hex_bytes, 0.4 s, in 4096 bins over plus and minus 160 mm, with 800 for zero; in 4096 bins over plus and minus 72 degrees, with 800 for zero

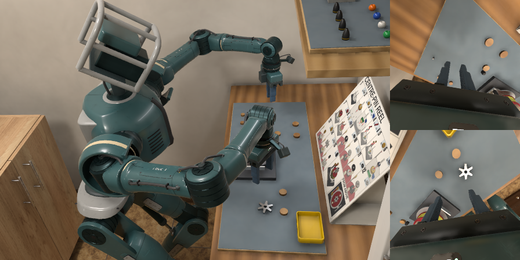R 113 862 891, 1 100 0, -65 1 -76, 64. L 202 873 1319, -1 100 -1, 21 -1 -98, 24. Base. Camera 976, -7 60 79, 99 11 0

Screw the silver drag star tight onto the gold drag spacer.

9929EA9FC8057FD5556B7800800800800800800C78800800800
